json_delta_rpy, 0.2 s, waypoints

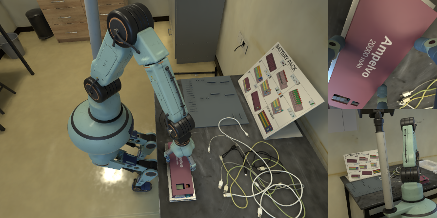R 285 -265 62, 6 -1 -100, 100 0 6, 105, tips 0 -65 146, 51 29 147, -50 29 147. Base. Camera 213 -659 880, 1 64 -77, 100 -6 -5

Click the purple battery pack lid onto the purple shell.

{"arm": {"position": {"x": -0.3, "y": 2.2, "z": -2.7}, "rotation": {"roll": 0.2, "pitch": -0.2, "yaw": 0.0}, "grip": 0.64, "thumb": {"thumb_x": 0.0, "thumb_y": 11.8, "thumb_z": 1.0}, "index": {"index_x": -3.5, "index_y": -8.1, "index_z": -0.1}, "middle": {"middle_x": 4.5, "middle_y": -8.1, "middle_z": 0.0}}, "base": {"forward": 0.0, "left": 0.2, "turn_left": 0.0}}
